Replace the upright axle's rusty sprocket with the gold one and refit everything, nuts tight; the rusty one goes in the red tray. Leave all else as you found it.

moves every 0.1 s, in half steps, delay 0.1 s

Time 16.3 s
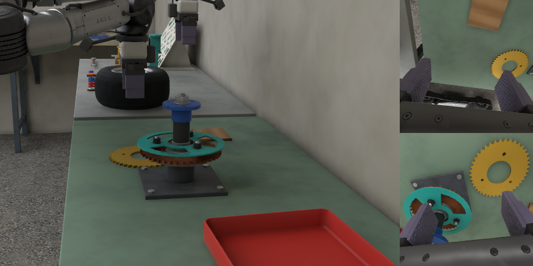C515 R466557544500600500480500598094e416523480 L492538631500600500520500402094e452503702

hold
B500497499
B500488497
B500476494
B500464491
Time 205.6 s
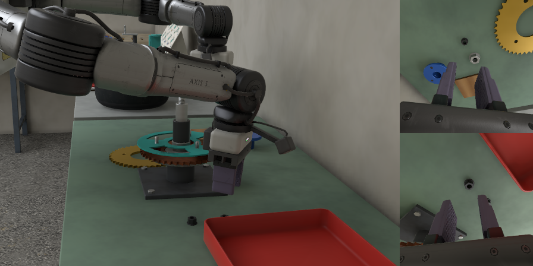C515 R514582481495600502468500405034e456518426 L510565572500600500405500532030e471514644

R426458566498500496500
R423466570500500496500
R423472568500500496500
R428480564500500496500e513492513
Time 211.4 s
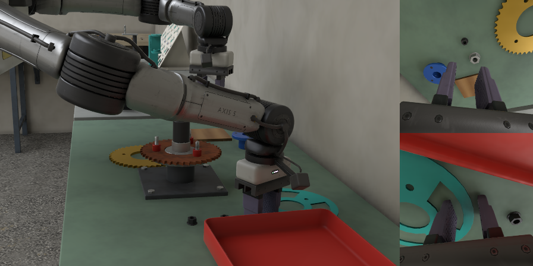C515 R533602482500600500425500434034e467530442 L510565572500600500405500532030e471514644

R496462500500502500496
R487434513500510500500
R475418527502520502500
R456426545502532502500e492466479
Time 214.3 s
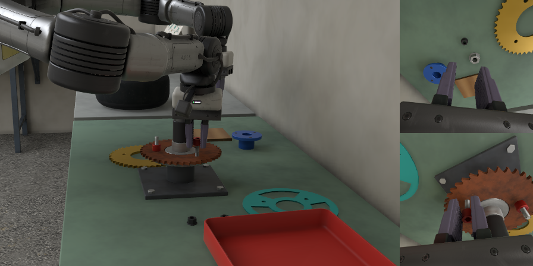C515 R502573512501600507400500507016e464519436 L510565572500600500405500532030e471514644

R472514441
R462546420
R459562412
R461572416
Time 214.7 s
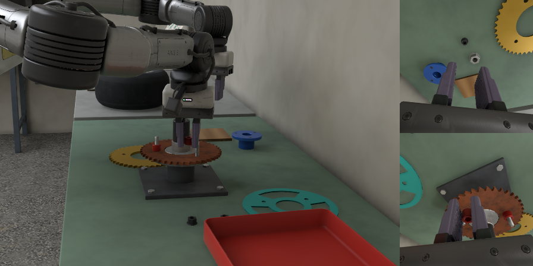C515 R496577498501600507400500507016e452521424 L510565572500600500405500532030e471514644

R466578427
R477580452
R487578475
R497558490
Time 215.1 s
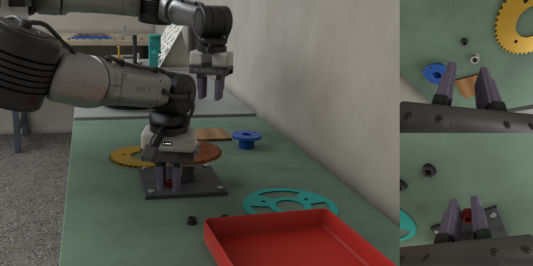C515 R489594485500600507400500507016e444526418 L509565572500600500405500532030e471514644

R500534498e504504504
R500516498e502502502
R502506500502500500514e500502500
hold
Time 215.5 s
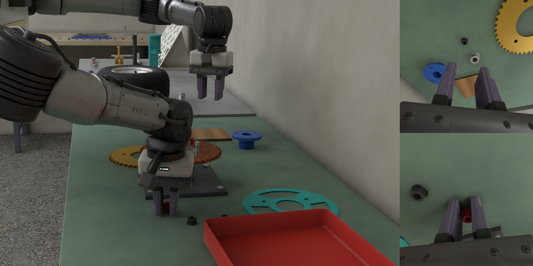C515 R489601484500600507400500507016e444527419 L510565572500600500405500532030e471514644

hold
hold
hold
hold
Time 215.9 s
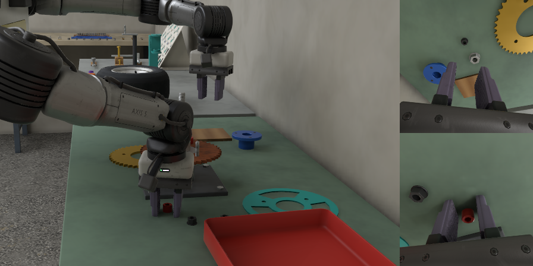C515 R489602484500600508400500507030e444527419 L510565572500600500405500532030e471514644

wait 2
R498478500 L490500485500490500500
R500454500 L481500468498476500500
R504428496498498500500 L466498443498458500500
R508408495498496500500 L454498424498442500500
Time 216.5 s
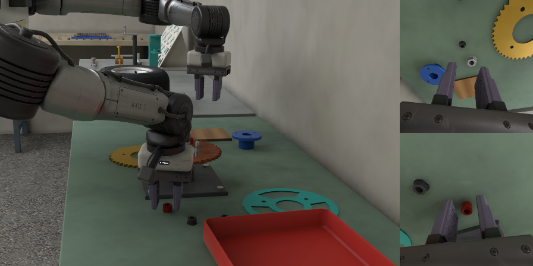C515 R489595484500600507400500506030e443523417 L507565567500600499402500519030e472515640

R514396495498494500500 L447498413496436500500
R519394492498490500500 L445498413496434500500
R529392491498484500500e510456503 L445498413496432498500
R537392490496480500500 L447498413496432498500
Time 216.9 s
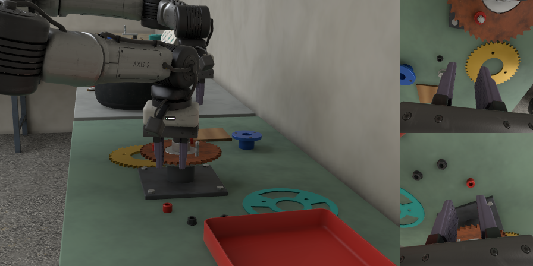C515 R492572483500600506400500500030e443515416 L495564549501600497404500471030e475517628

R545394485496476500500 L447498413496432498500e510500427
R550396483494474499500 L449502417496434498500e507504429
R550406483494474499500 L454520426498442498500
R545422485496476498500 L461542438498450498500
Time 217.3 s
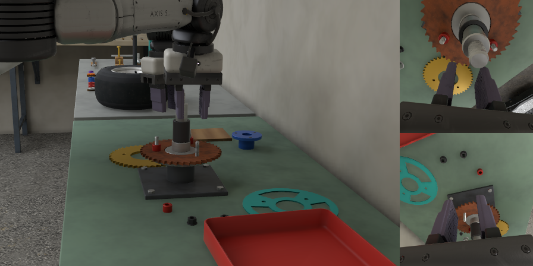C515 R503548479500600502402500481030e448506419 L483565530505600496430500428030e476519612

R531446489498484500500 L476566464498470498500
R517468494498490500500 L491576489
R508486499 L498560502
L500538502
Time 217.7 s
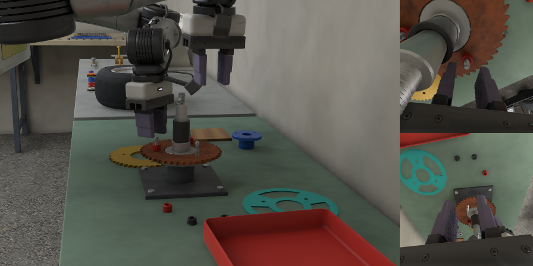C515 R509538477500600501405500470030e451504421 L479579524506600496445500417030e475528607

R502500500 L502518500
L502506500500500500478
L500502502
hold
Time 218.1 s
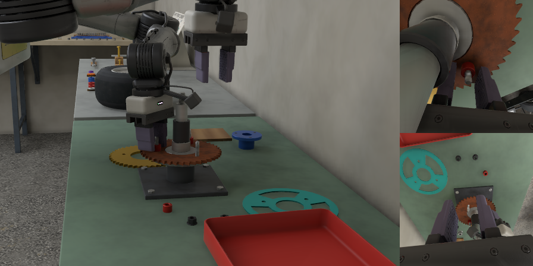C515 R509537477500600500405500470030e451504421 L479582524506600496444500417030e474530607

hold
hold
hold
hold
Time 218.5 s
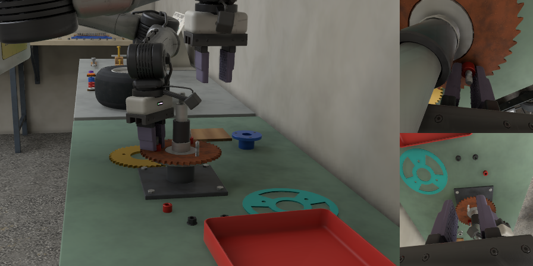C515 R509537477500600500404500470030e451504421 L479583524506600496444500417017e474530607

hold
L500482500
L500460500
L500444500
L496442502e508460501
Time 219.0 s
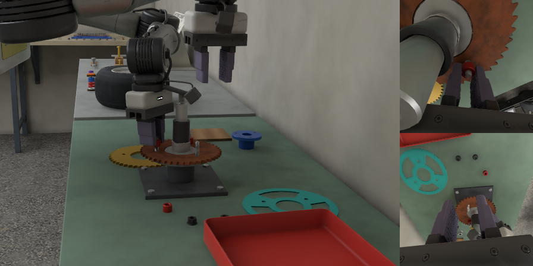C515 R509537477500600500404500470030e451504421 L479577524506600496444500417017e475526607

L471472513
L445512528
R498500500500498500500 L424546538
L416562541
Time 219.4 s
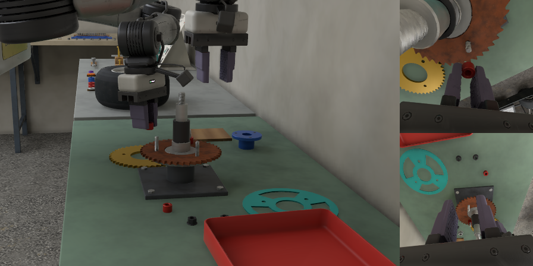C515 R509537477500600500405500470030e451504421 L470574528507600496444500417017e475526612

L422572538
L431578533
L454582523
L475578511
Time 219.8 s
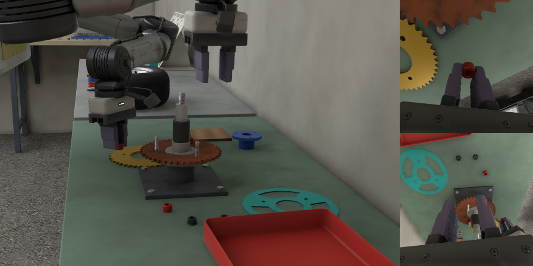C515 R509537477500600500405500470030e451504421 L454590536506600496444500417017e472538617

L490558505
L498532500
L502516500
L502506500500500500513
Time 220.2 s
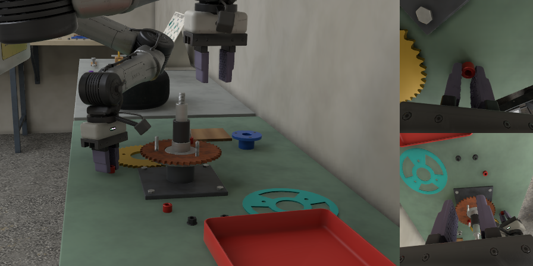C515 R509537477500600500405500470030e451504421 L452601537506600496444500417017e470544617

hold
L500500500
hold
hold
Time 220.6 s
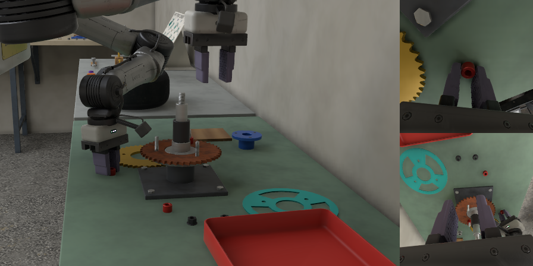C515 R509537477500600500405500470030e451504421 L452602537506600496445500417028e470544617

hold
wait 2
L500480500e508482499
L502456500500502500500
L510430501500508500500
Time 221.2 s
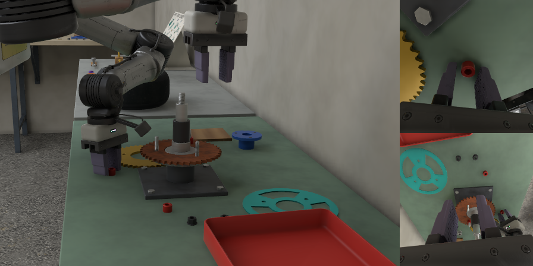C515 R509537477500600500405500470030e451504421 L452598537506600496444500417030e471540617

L520412502500514500500
L538412502500530500500
L559424504502548500500
L575442506502562502500
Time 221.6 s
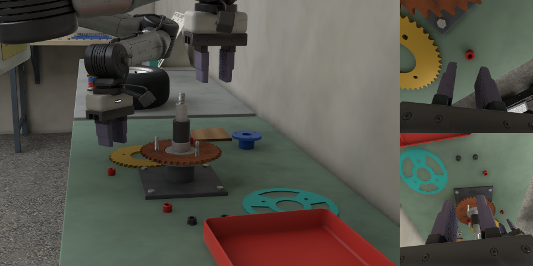C515 R509537477500600500405500470030e451504421 L459581537506600495430500428030e475527620

L585460505500568502500
L589468505500572500500
L589468507500574498500
L589468507500572500500
